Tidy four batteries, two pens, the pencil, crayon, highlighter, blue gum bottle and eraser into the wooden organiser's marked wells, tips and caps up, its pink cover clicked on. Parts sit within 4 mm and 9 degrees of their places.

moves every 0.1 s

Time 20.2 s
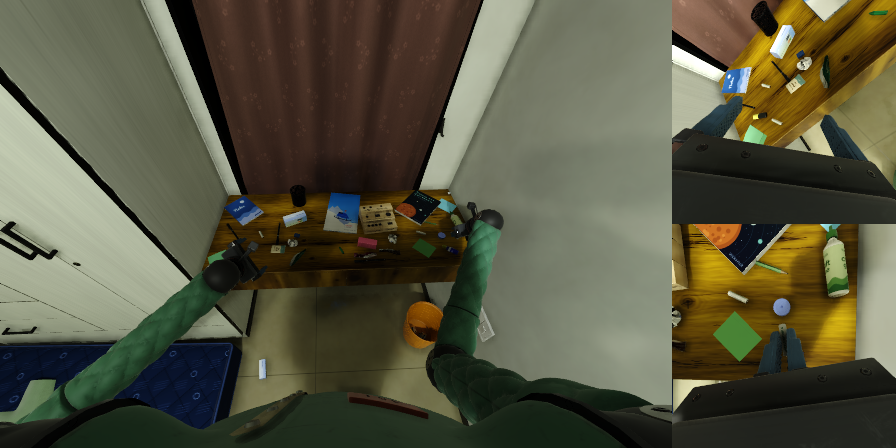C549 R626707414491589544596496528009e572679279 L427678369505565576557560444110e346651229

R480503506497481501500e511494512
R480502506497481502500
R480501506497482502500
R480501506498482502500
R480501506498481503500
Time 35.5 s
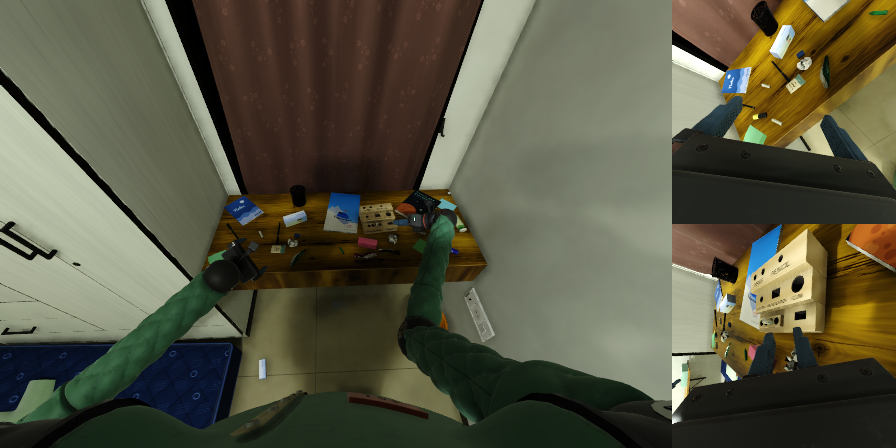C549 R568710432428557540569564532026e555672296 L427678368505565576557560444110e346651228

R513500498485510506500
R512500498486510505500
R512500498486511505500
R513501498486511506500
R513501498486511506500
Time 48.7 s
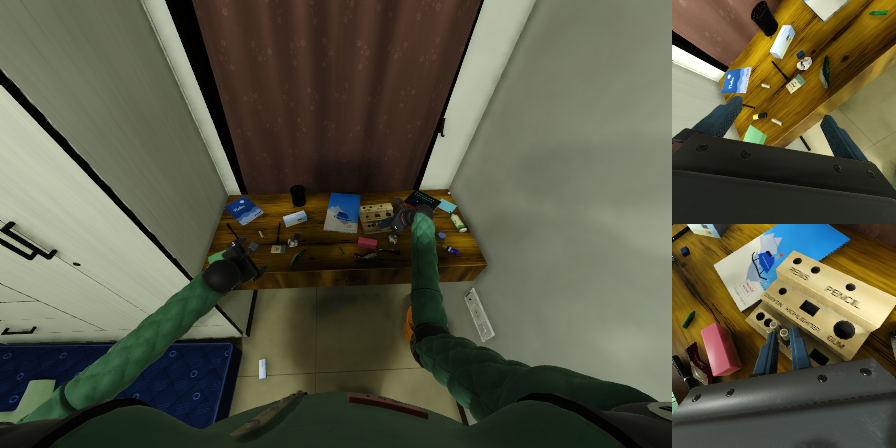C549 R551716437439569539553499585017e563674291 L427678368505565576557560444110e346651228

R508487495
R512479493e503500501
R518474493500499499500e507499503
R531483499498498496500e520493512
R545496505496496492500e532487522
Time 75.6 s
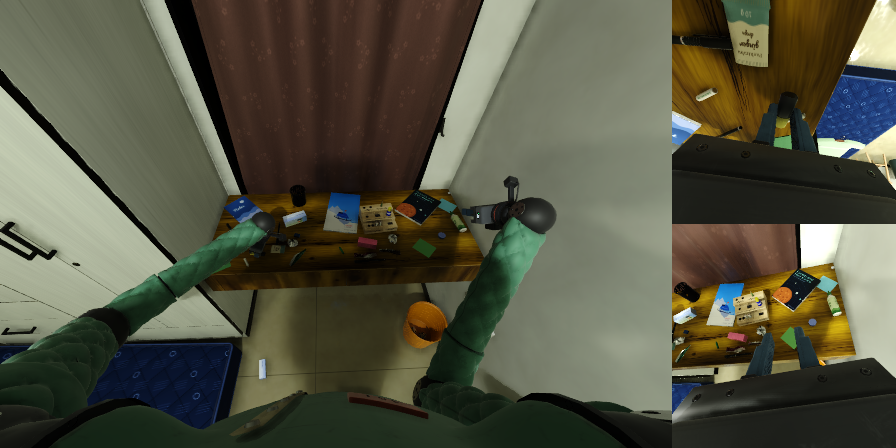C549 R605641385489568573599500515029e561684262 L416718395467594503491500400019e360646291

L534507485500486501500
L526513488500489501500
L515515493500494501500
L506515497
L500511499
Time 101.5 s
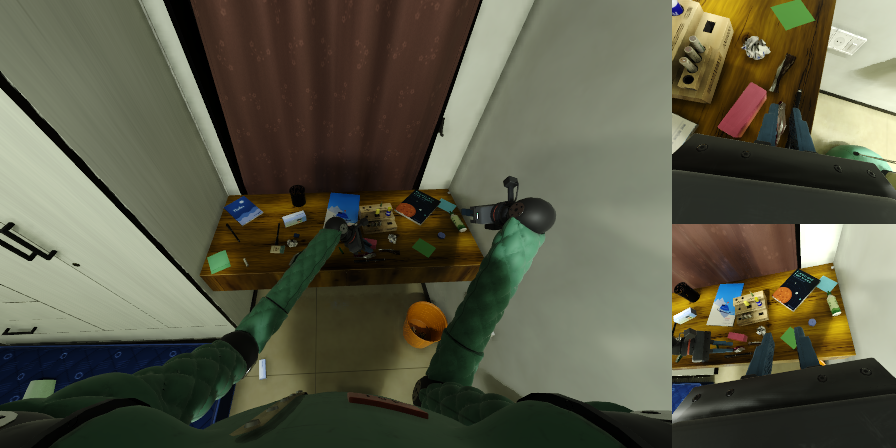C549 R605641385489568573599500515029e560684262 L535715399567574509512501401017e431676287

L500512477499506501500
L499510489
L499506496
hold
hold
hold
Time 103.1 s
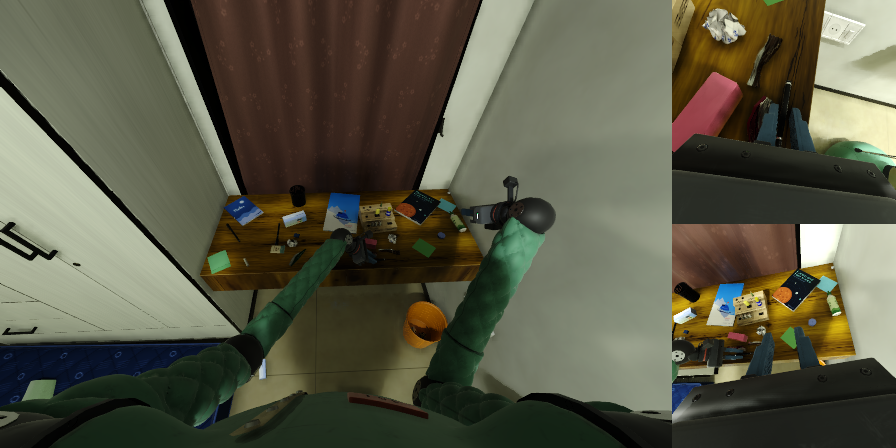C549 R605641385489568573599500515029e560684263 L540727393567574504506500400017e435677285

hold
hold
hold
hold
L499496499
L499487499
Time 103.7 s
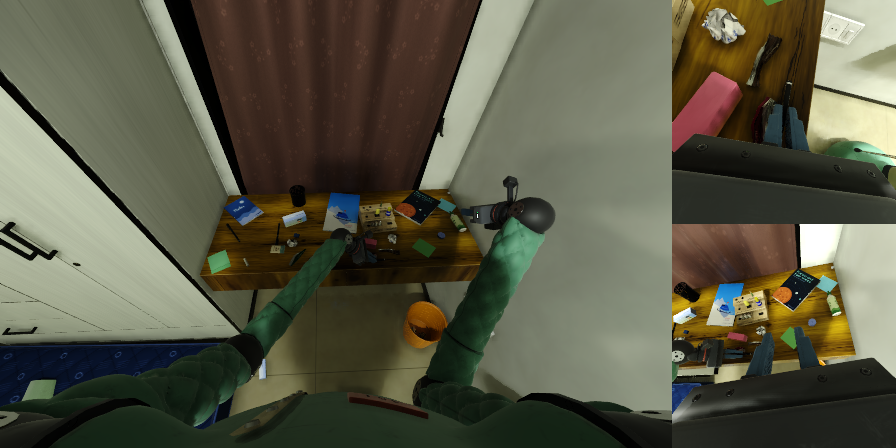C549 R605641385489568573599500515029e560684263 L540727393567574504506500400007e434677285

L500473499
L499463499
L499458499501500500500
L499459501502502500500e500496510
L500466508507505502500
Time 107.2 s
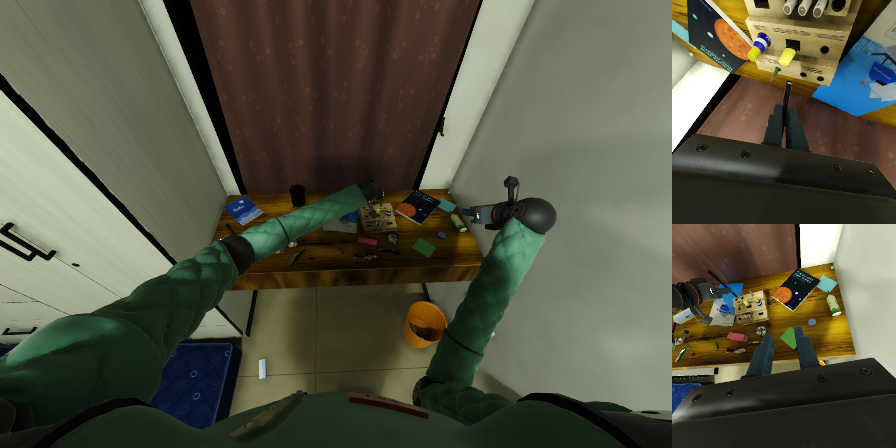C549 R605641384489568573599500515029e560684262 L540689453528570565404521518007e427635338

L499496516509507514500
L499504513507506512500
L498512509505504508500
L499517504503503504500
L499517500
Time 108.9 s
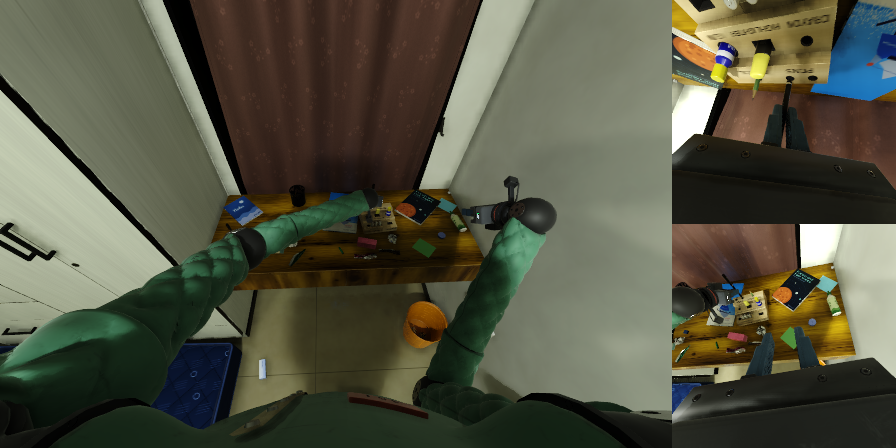C549 R605641384489568573599500515029e560684261 L540701460521568570404500529007e435633340

L499505499
L499505499
L499503499
L499501499
hold
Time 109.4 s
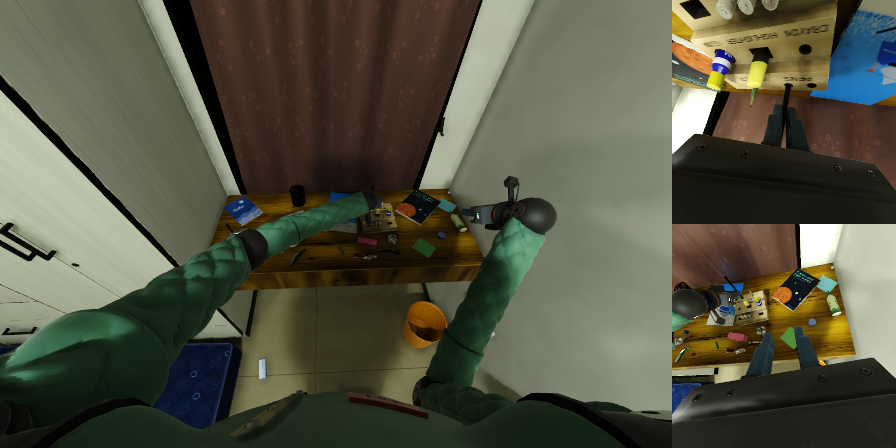C549 R604641384489568573599500515029e560684261 L540703460521568570404500529007e436633340

hold
hold
L499503499
L499508499
L499512498
L499513498
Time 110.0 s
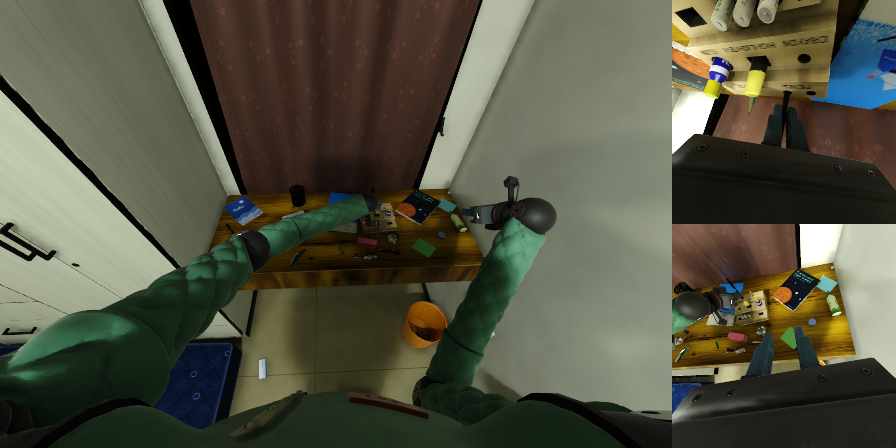C549 R604641384489568573599500515029e560684262 L540706460521568570404500529007e438634339

L498512499
L499508499500500500510
L499503498500500501509
hold
hold
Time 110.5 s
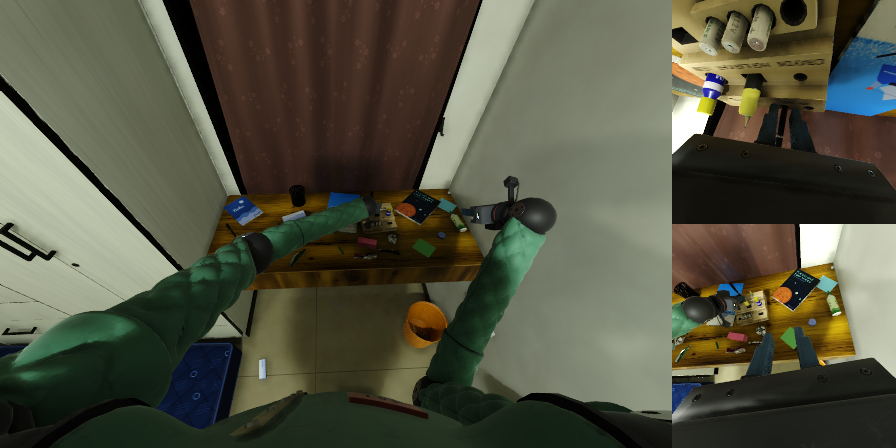C549 R604641384489568573599500515029e560684261 L539711460521568570404499529016e440635338

hold
L498493495
L496486491
L492478486500499499500e485502498
L486474483e478503497
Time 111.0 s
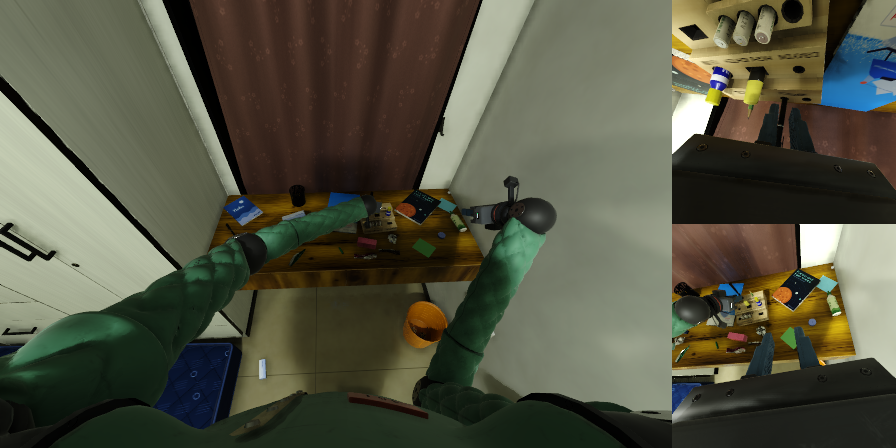C549 R604641384489568573599501515029e559684261 L538708458520568570404499529016e434636337

L471484483499498500500e470504495
L455496485499496500500
L448504486498496500500
L447506486498496500509
L446506485499495500500
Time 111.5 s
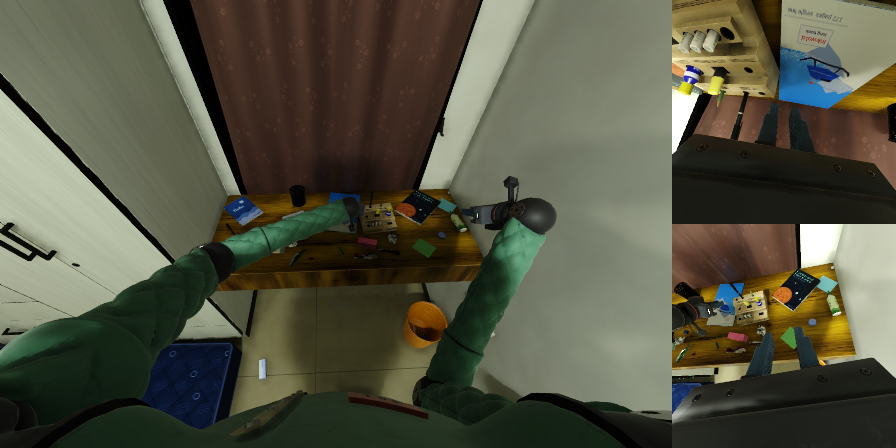C549 R605641384489568573599500515029e560684262 L519704450517570570403500523016e411639332

L448505485499495500500
L447505485499495500500
L448505485499496500500
L449506485498496500500
L448506485498495500500
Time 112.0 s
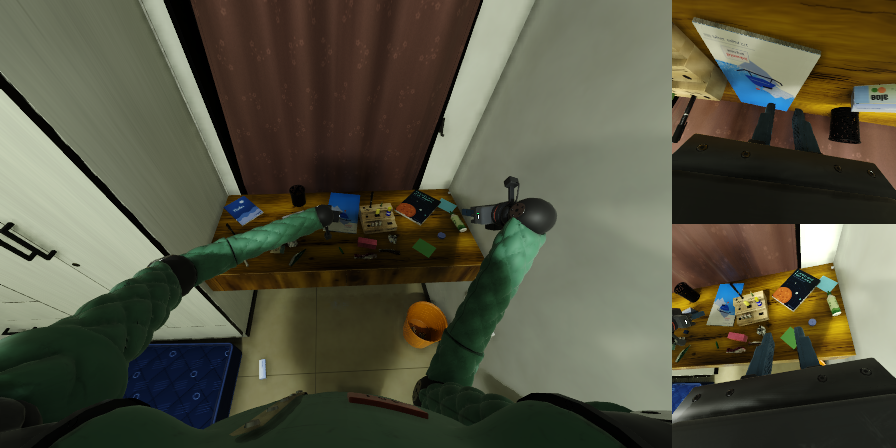C549 R605641384489568573599500515029e560684262 L488708441510572569401500514025e389640323

L448505485499495500500e470502481
L447506485499495501500
L448506484499495501500
L448505485499495500500
L449506485499496500500
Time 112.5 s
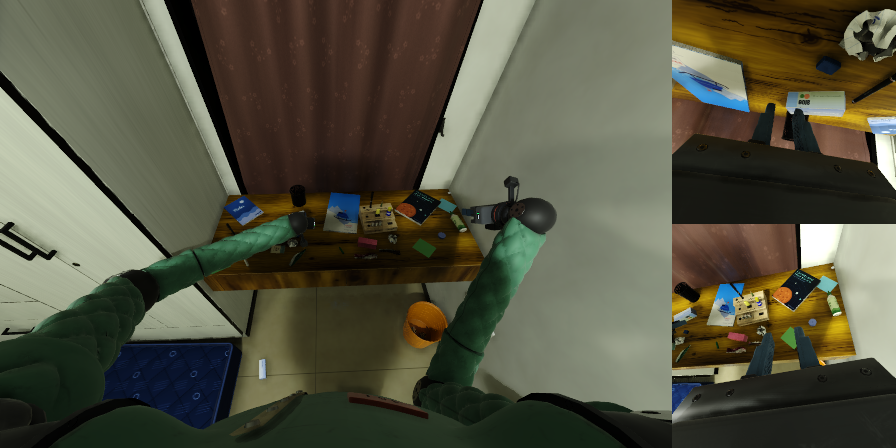C549 R605641384489568573599500515029e561684262 L460711433503573568400500505025e370639311

L449505485499496500500
L449505485499495500500
L452506486499495500500
L460507488500496501500
L470508491500497501500
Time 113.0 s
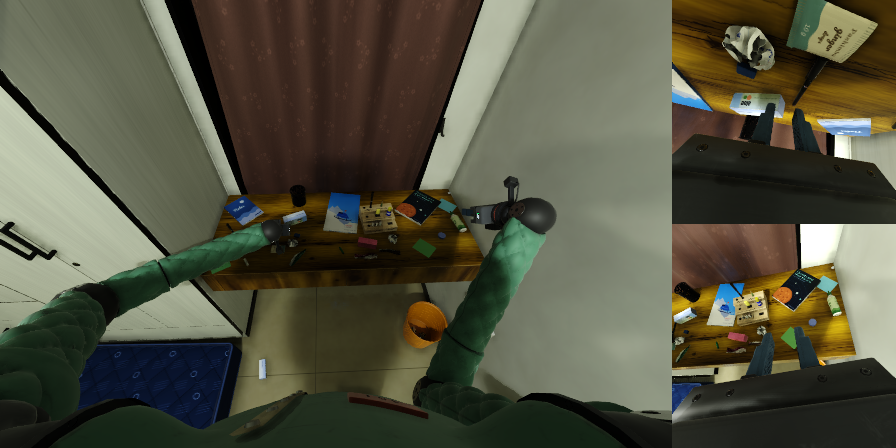C549 R605640385489568573599500515029e561684262 L434715426498574567400500497025e355635300

L483509494
L495507498
L501504499
hold
hold
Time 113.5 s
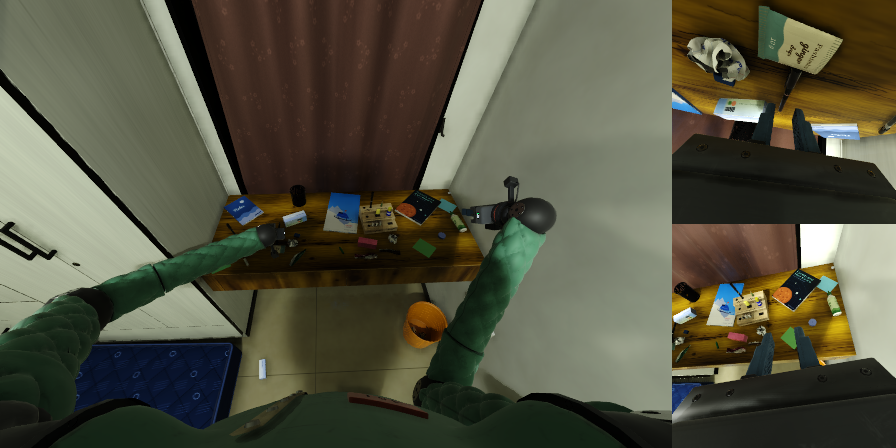C549 R605641385489568573599500515029e561684262 L429719425496574567400500495025e354635298

hold
hold
hold
L503499499
hold
L502498499
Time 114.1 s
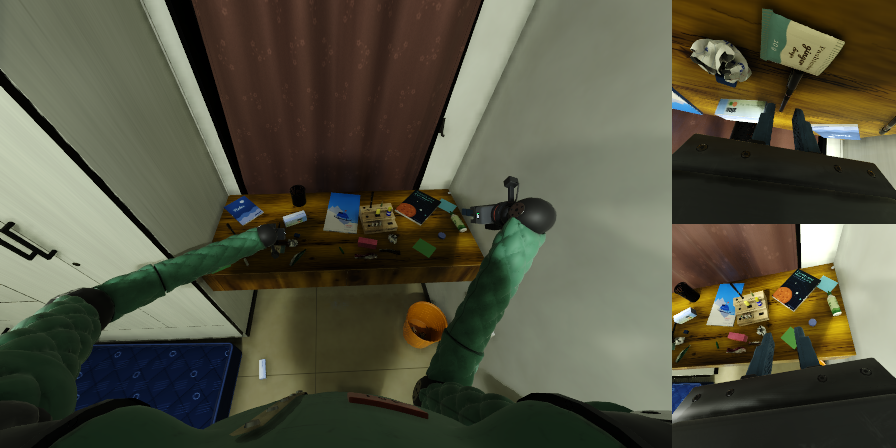C549 R605641385489568573599500515029e561684262 L430719425496574567400500495025e354635298

hold
L501498499
hold
L501501502
L500505507
L499510510
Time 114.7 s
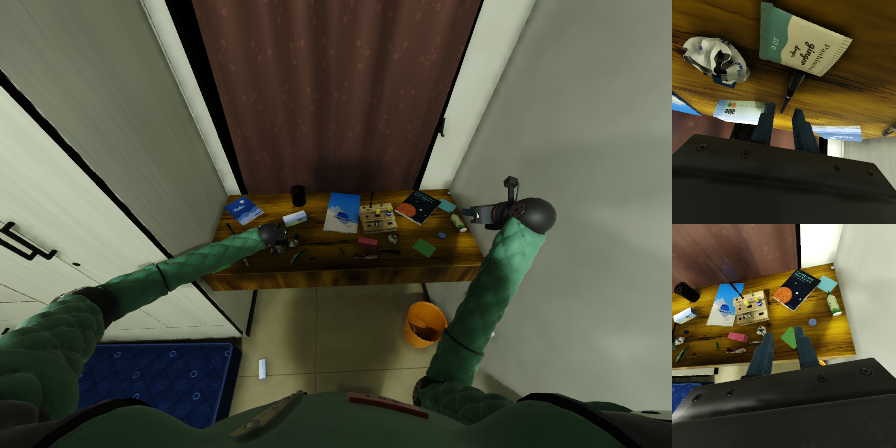C549 R605641385489568573599500515029e561684262 L430721427496574567400500495025e355636299

L498513511
L499512509500499500500
L501508504
L501505501
L500503499
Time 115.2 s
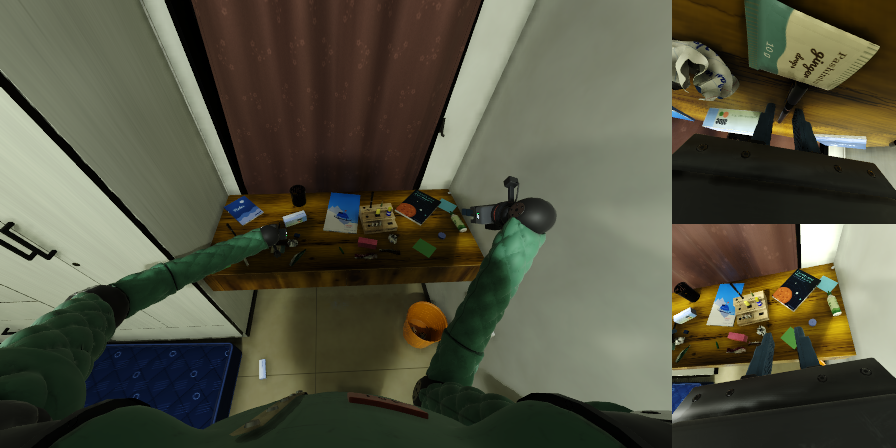C549 R605641385489568573599500515029e561684262 L429727430496574567400500494025e359638301

L500501499
hold
hold
L500501499500500500475
hold
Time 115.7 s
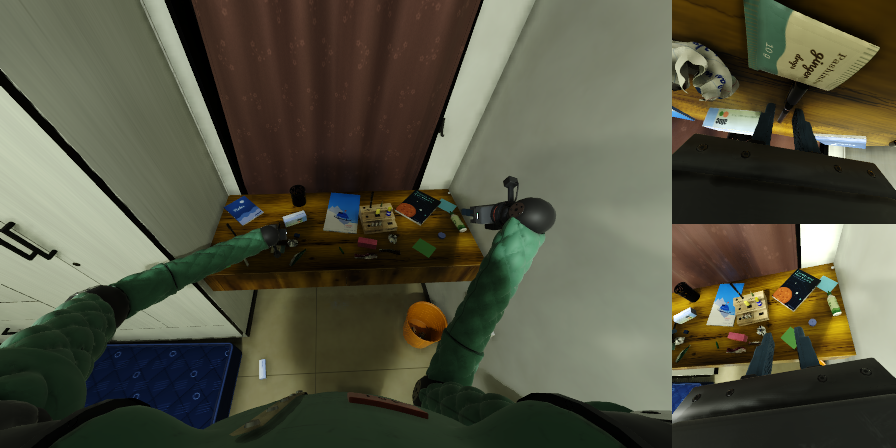C549 R605641385489568573599500515029e561684262 L429727431496574567400499494016e360638302

hold
hold
hold
hold
hold
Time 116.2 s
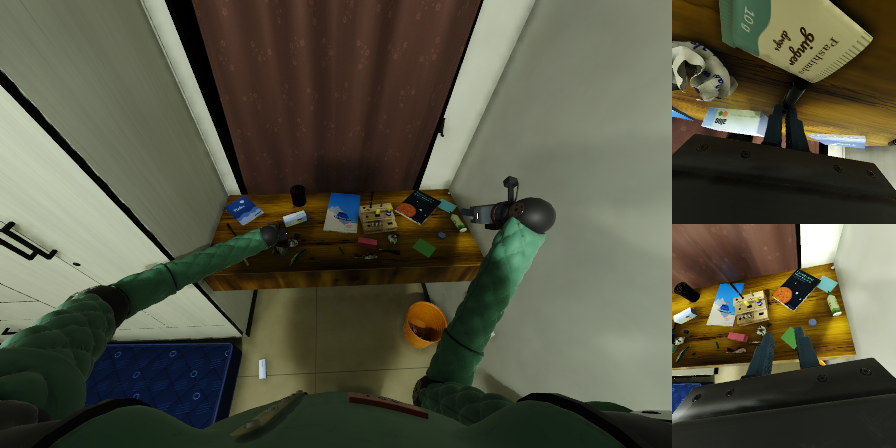C549 R605641385489568573599500515029e561684263 L429727431496574567400499494007e360638302

L501494502
L501486505
L501473510
L500465512
L501461513
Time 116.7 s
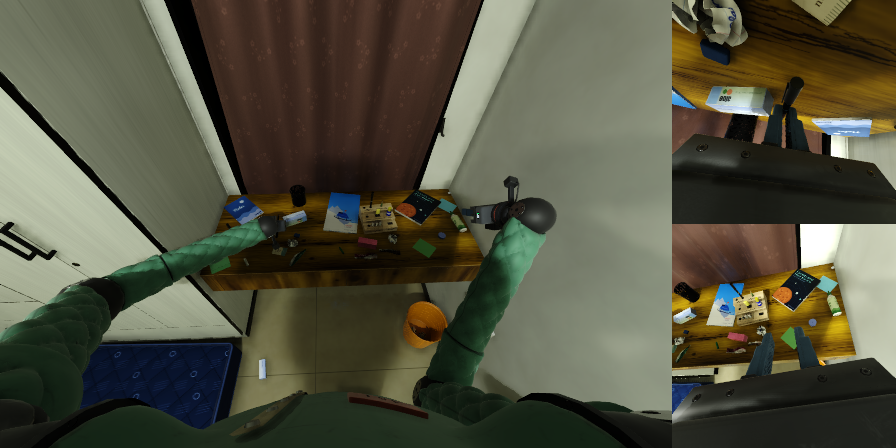C549 R605641385489568573599500515029e561684262 L429718435496574567400500494007e358634304

L503461513499500498500
L512464513499497494500e506494513
L520470513499494489500e513502512
L527480510498492486500
L528488507498491485500
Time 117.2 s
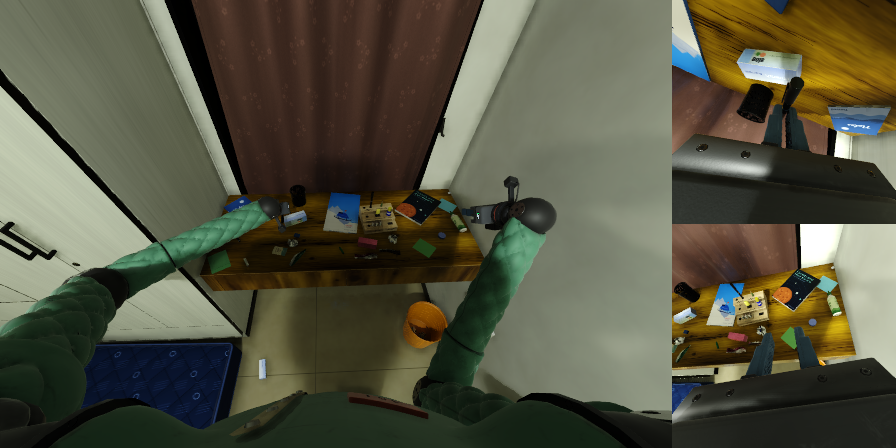C549 R605640385489568573599500515029e561684262 L436702442502576565402514487007e359631309

L530492505497490484500
L530493504497491484500
L530493504497491484500
L531492505496491484500
L530492505495490484500
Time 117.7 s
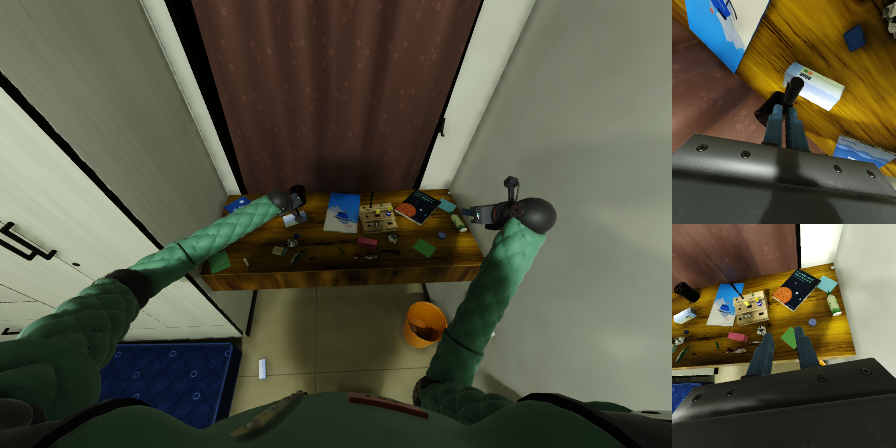C549 R605640384489568573599500515029e561684262 L452698445514578562414541468007e369637311

L530492505495490484500
L530493505495490485500
L530493504495491485500
L530493504494491485500
L529493504493490485500
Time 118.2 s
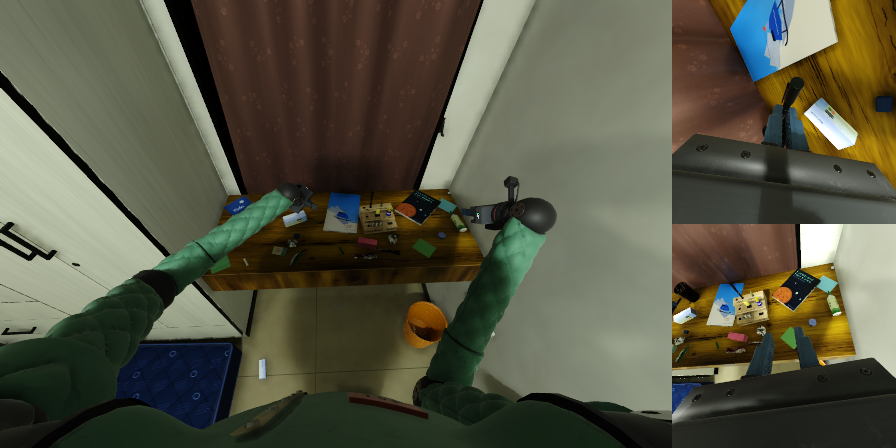C549 R605641384489568573599500515029e561684262 L469695448527578556439559447007e380643314

L529493504493490485500
L530492504493490485500
L529492504493491486500
L529492504492491486500e532508509
L529492504491491486500e534507509
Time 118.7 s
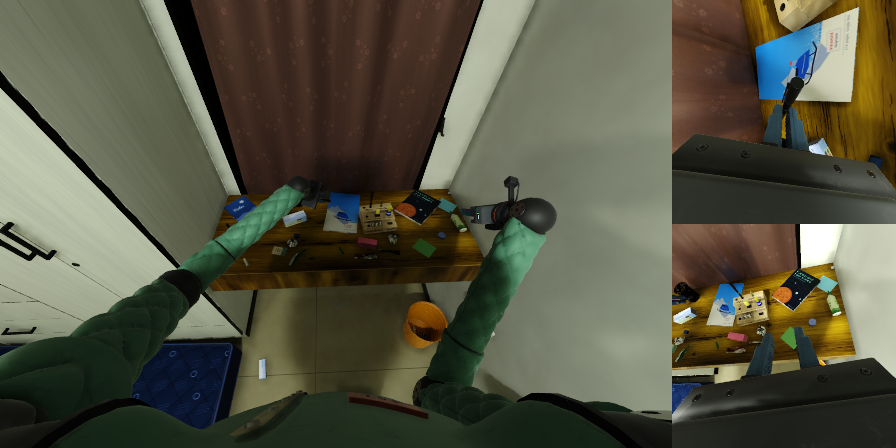C549 R605641384489568573599500515029e561684262 L484692451537577551465563431007e393648317

L529493504491491487500
L529492505491490487500
L529492504491490487500
L530492504490491487500
L528492504490491487500
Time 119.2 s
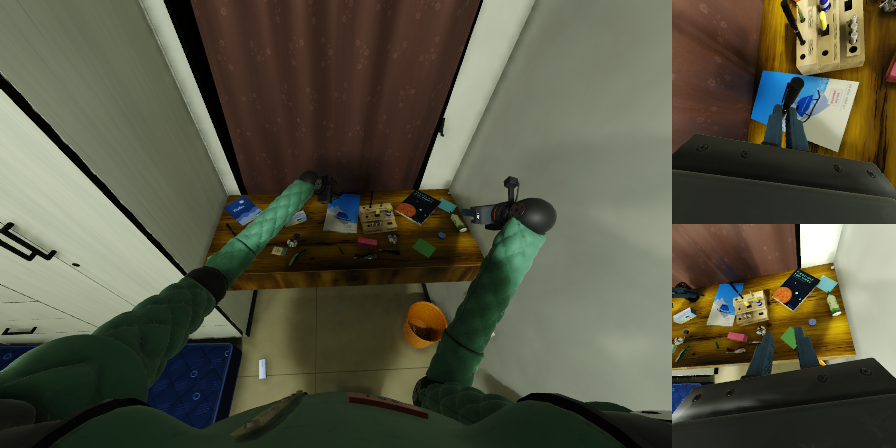C549 R605641384489568573599500515029e560684262 L500689454548575545494554416007e409650320

L528492504489491488500
L528492504489491488500
L528492504488491488500
L528492504488491488500
L529491504488492488500
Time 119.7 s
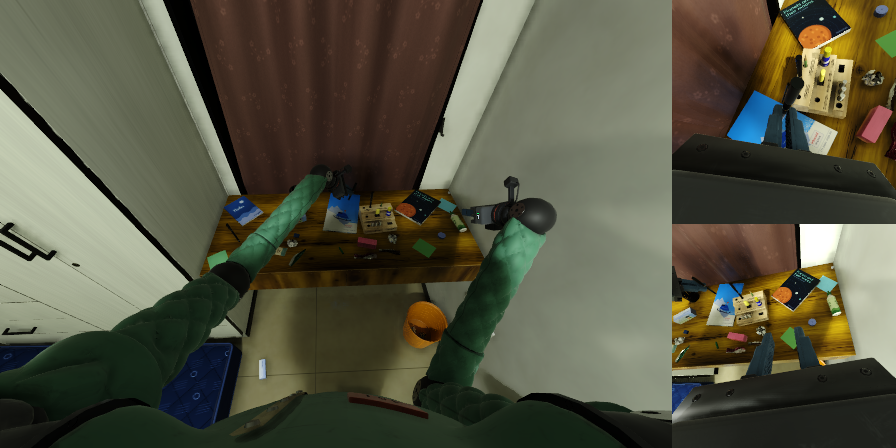C549 R605641384489568573599500514029e560684261 L517686457559572537522530407007e424650324

L527492503488492489500
L527493503487492489500
L526495504487492490500
L522502503489493492500
L516510501492495494500
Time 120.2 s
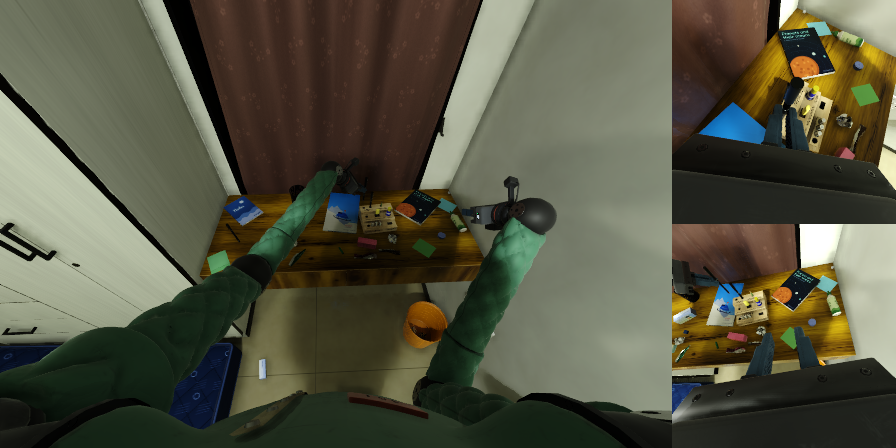C549 R605641384489568573599500514029e560684261 L531685459567568530538503408007e438647328

L508516500
L501518500499499499500
L498513499
L498507498
L499503498
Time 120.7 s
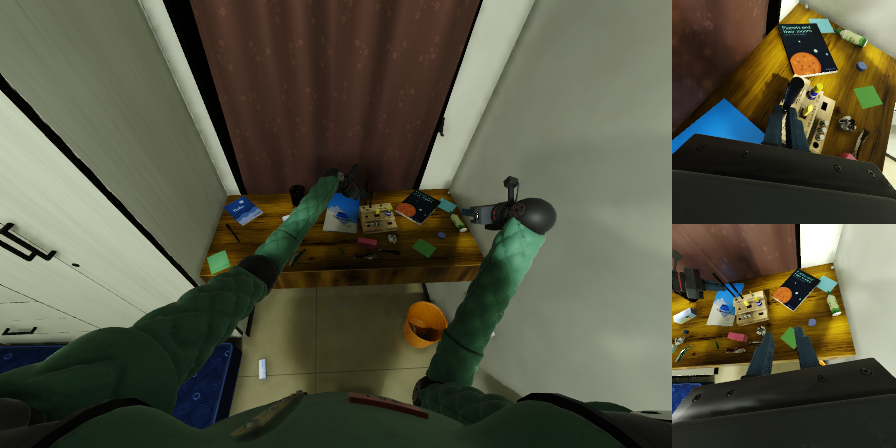C549 R605641384489568573599500515029e560684261 L532693459568567529539500408007e443647328

L499502499
L499501499
hold
hold
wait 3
L497497499
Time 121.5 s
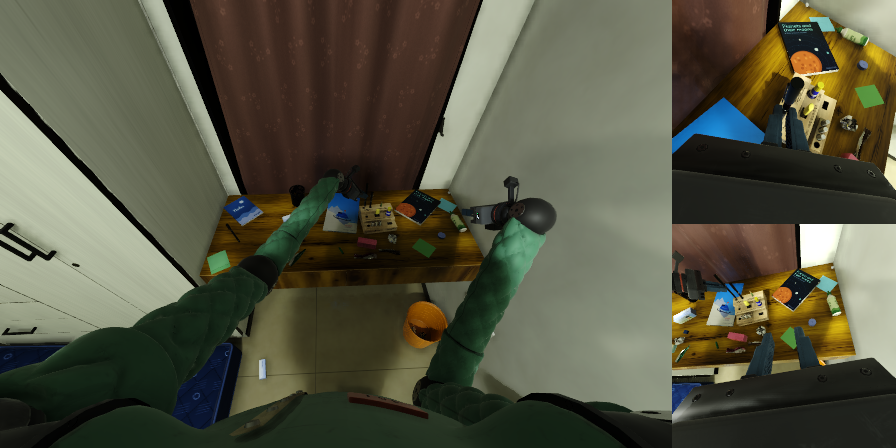C549 R605641384489568573599500515029e560684261 L532694460568568529539500408007e443647328

hold
L497498498
hold
hold
L498501498
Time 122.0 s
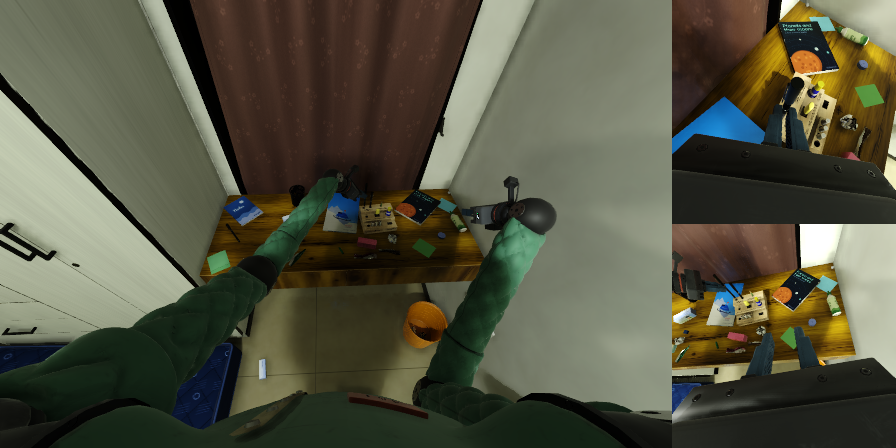C549 R605641384489568573599500515029e560684261 L532694459568568529539500408007e443647327

L498504498
L498505498
L498504498
L498504498
L499504498
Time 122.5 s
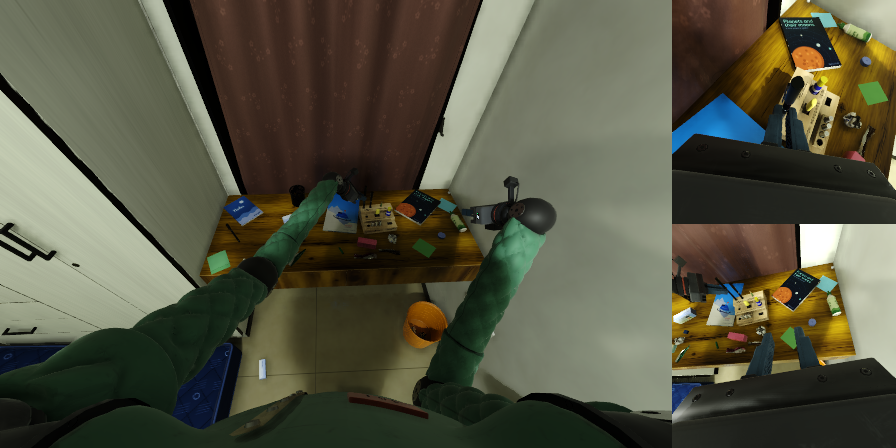C549 R605641384489568573599500515029e560684261 L531697459568567529539500408007e443648327

hold
hold
hold
L499503499
L499508499
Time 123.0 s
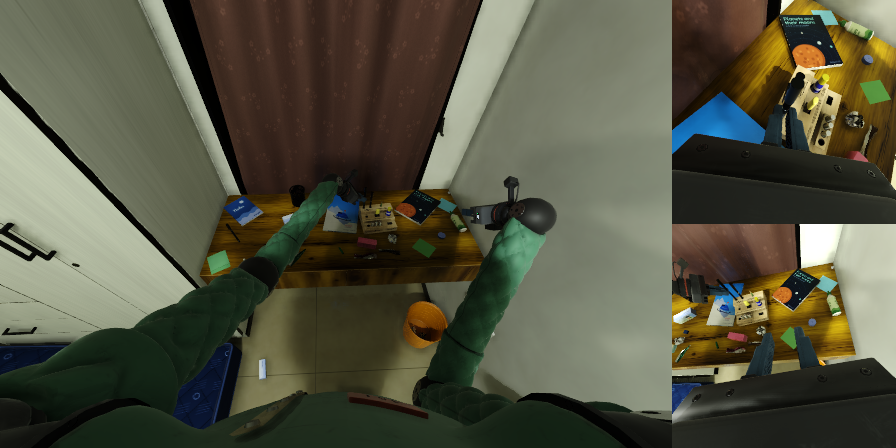C549 R605641384489568573599500515029e560684261 L531699459568568529539501408007e443648327

L499512499
L499514498
L499512498
L499508498500500500510
L499503499500500500509
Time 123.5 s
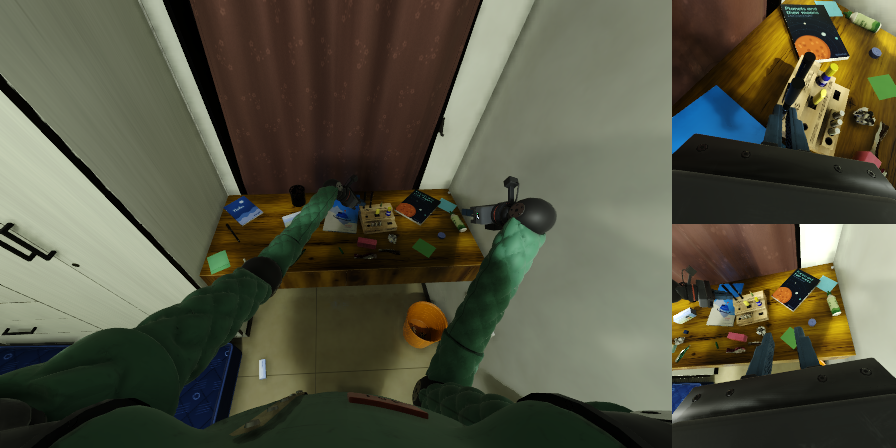C549 R605641384489568573599500515029e560684261 L531707459568568529539500408009e446647327

hold
hold
L498497498
L495492497
L490486495
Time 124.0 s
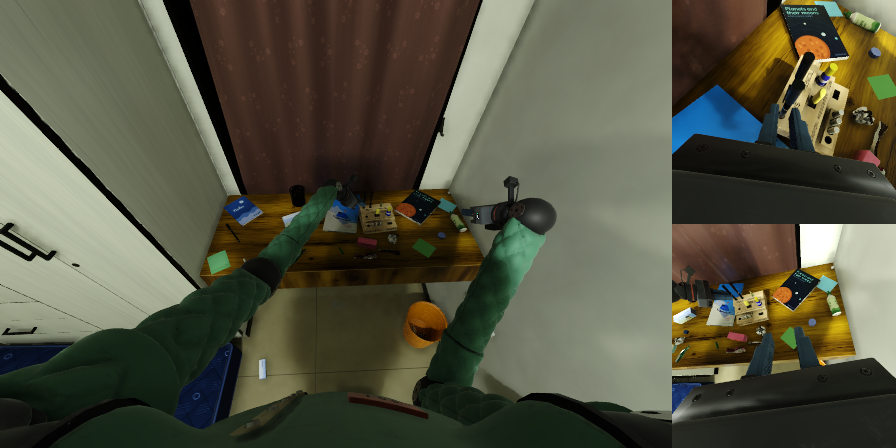C549 R604641384489568573599500515029e560684261 L530706459568568529539500408016e445648327

L485478493500500501500
L481475491501501504500
L476485489502501510500
L475500488502502515500
L474506488503503518500
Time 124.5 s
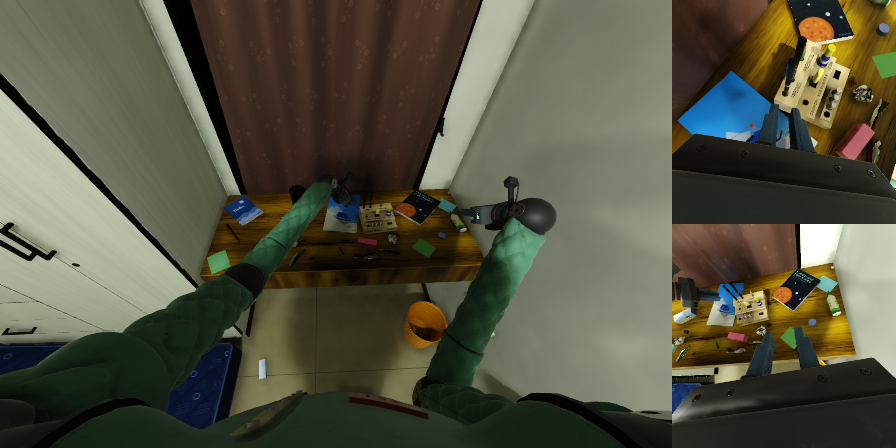C549 R605641384489568573599500515029e560684262 L519699454556577530537510407016e433651324

L473507489503503519510
L472508488502503519500
L473507488501503518500
L472507487501503518500
L473506487501504518500
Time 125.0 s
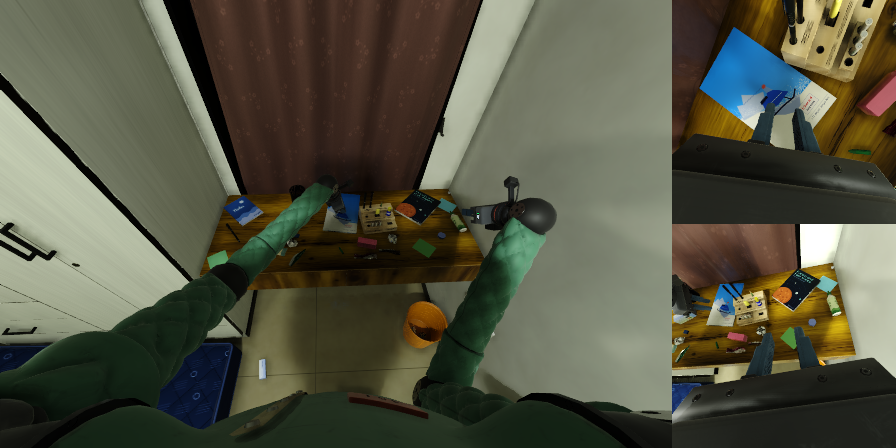C549 R605641384489568573599500515029e560684261 L504704447527591531525524406026e422650323

L472507488500504518500
L473506488499504519500
L472507487498504519500
L472506487498504519500
L472506487498504518500
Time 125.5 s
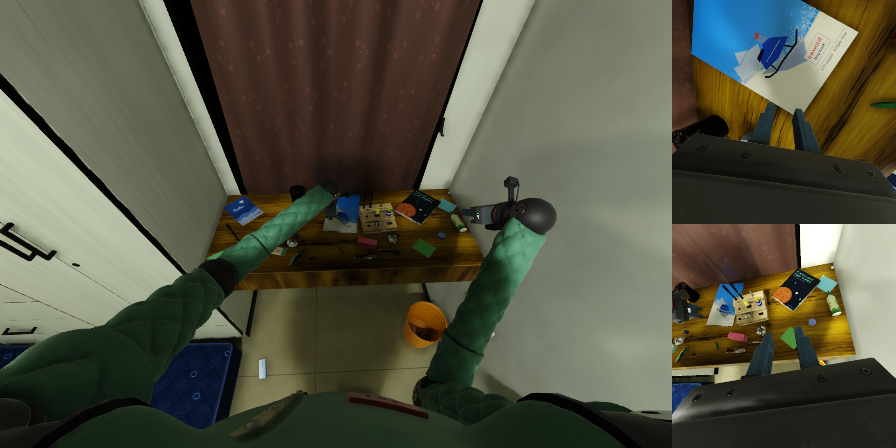C549 R605641384489568573599500515029e560684262 L491708442499596528510528405026e415648325

L473505487497504518500
L472505487496504518500
L473504487496504518500
L472505487495504518500
L472505487495504518500
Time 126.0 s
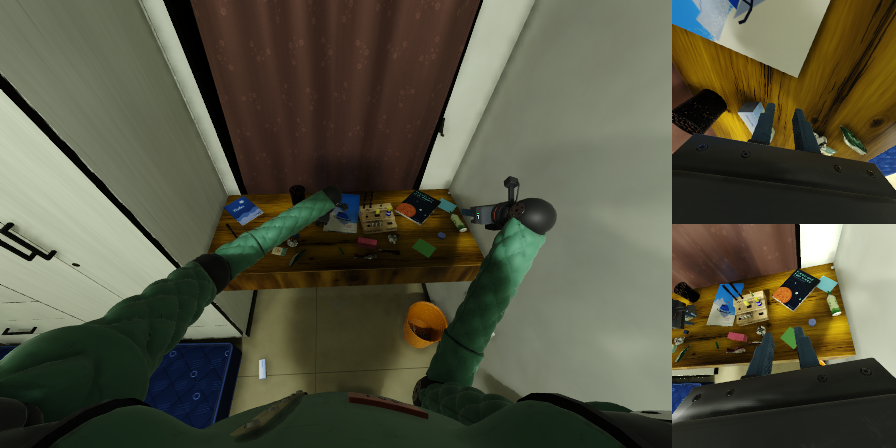C549 R605641384489568573599500515029e560684262 L475712435467591523492521403026e411644327

L473504487495503518500
L473504486494503518500
L473503486493503517500
L474504487493503516500
L477506489494502515500
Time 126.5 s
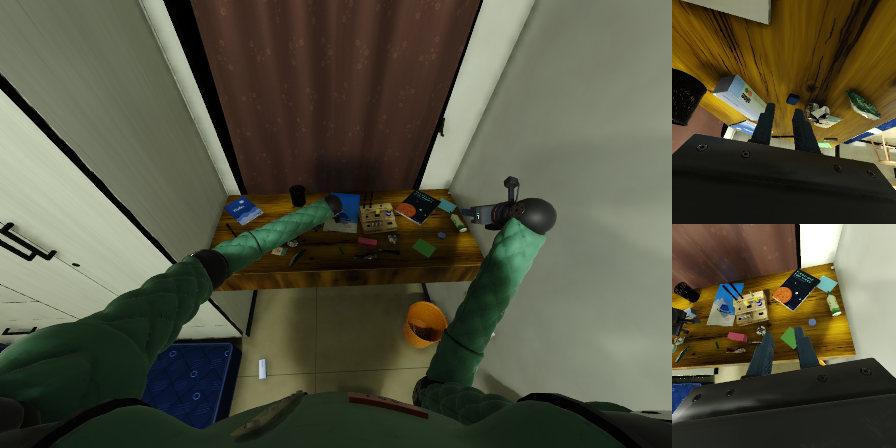C549 R605641384489568573599500515029e560684262 L462715429442580516482507402026e409642329

L482508491495501512500
L491507495497501506500
L497507497
L500504498
hold
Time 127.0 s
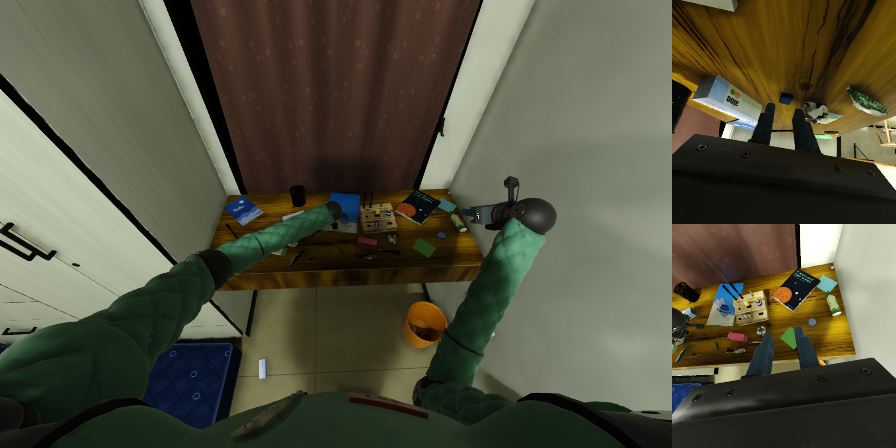C549 R605641384489568573599500515029e560684262 L457719426434574513480500402026e411642329

L499499499
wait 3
L500498499
L501499499
hold
hold
L499498499
hold
L497500500
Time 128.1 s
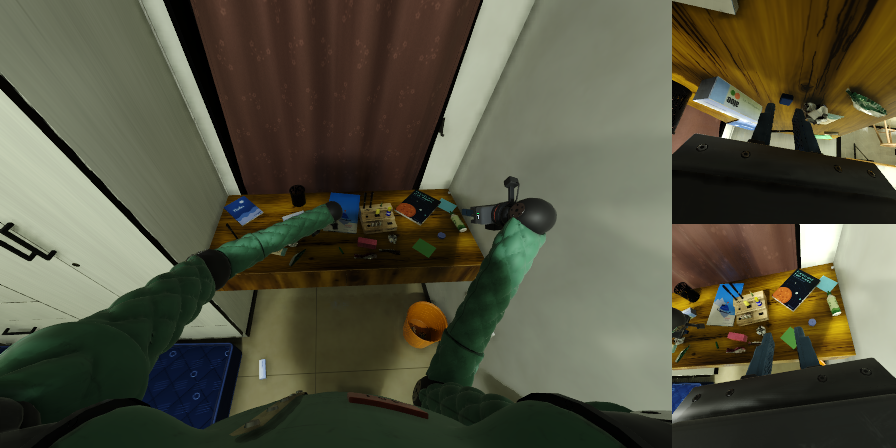C549 R605641384489568573599500515029e560684262 L457719426434574513480500402026e411642329

L493504500500501500500
L489508499500502500500
L487512499500502500500
L488512500
L493510500500501500500
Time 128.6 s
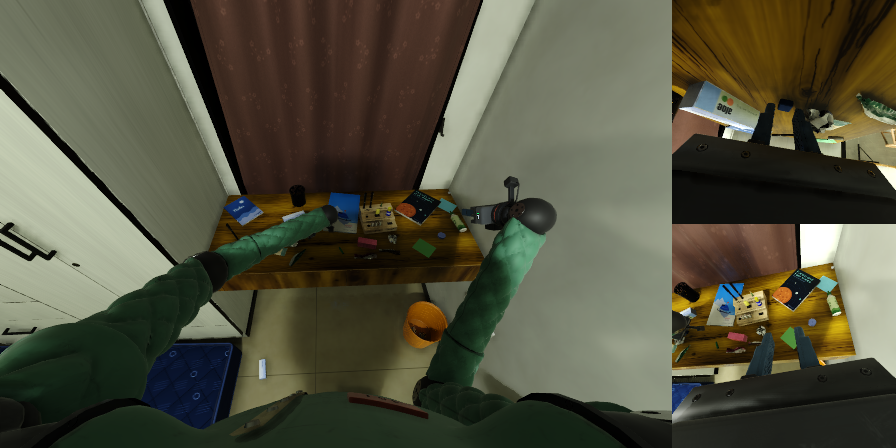C549 R605641384489568573599500515029e560684262 L452725427434574515478500402026e410643328

L496507500
L499504499
L500502499
L500501499500500500474
hold
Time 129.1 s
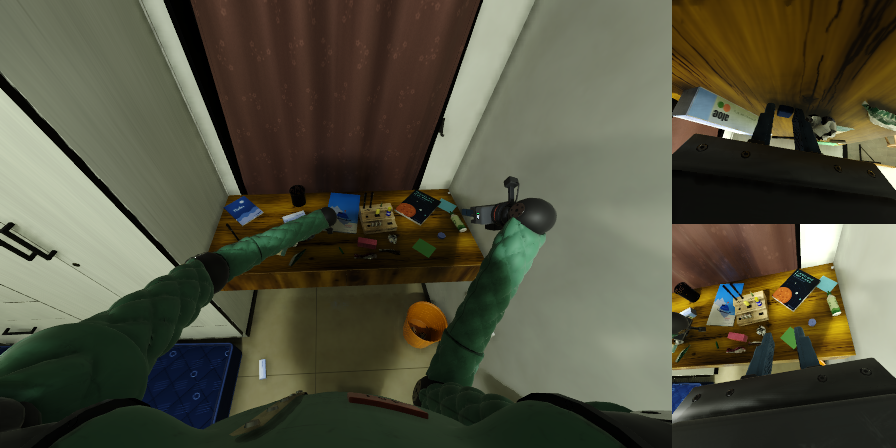C549 R605641384489568573599500515029e560684262 L451727427434574515477500403026e411643328

hold
hold
L499501498500500499500
hold
hold
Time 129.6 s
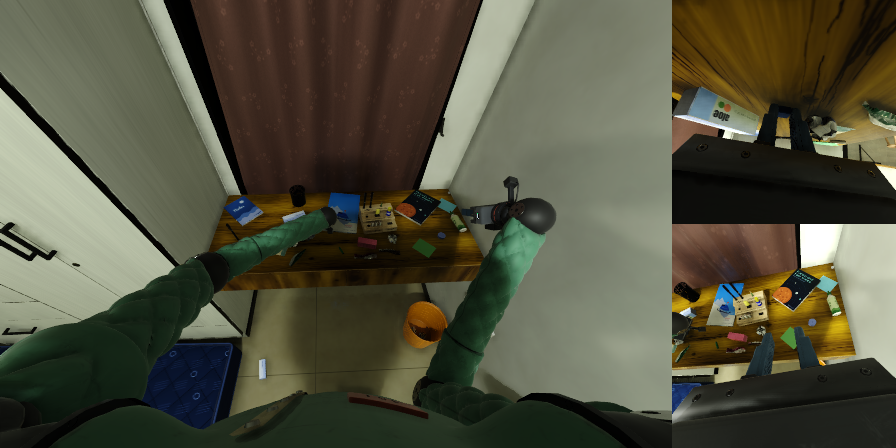C549 R605641385489568573599500515029e560684262 L452727427434574515477500403017e410643328

L500493498
L500485498
L499472499e493491507
L499463499
L500459499501499500500
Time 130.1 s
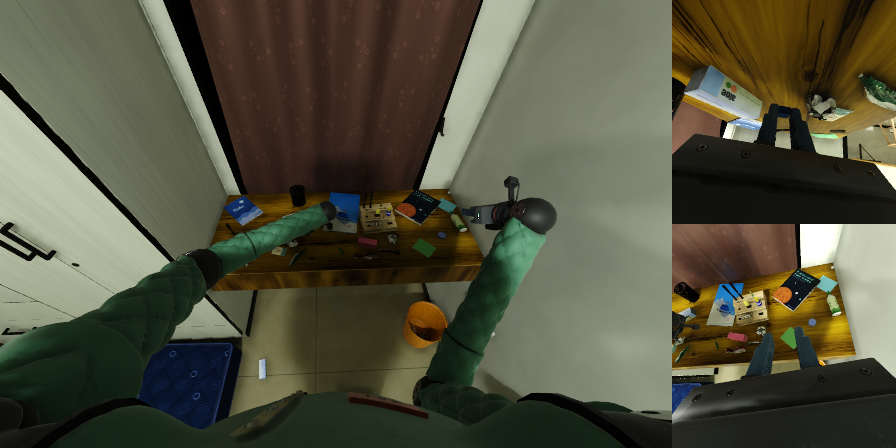C549 R605641384489568573599500515029e560684262 L452719427435574515477500403017e405640329

L504460500503498499500
L514468501507496497500
L524479501511493495500
L529489502514491494500
L530496503515491494500
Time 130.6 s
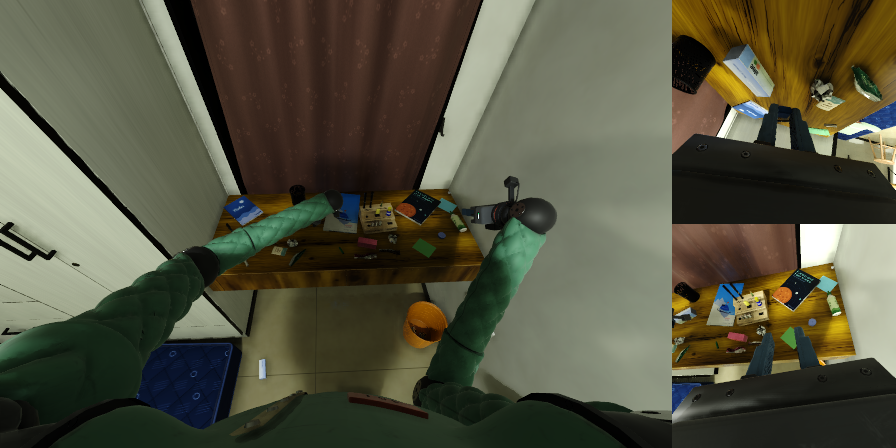C549 R605641384489568573599500515029e560684262 L461703428438576521488517402017e406640330

L530499503515491493500
L529499503515491492500
L530500502515490492500
L530500503514490492500
L530499503514491491500
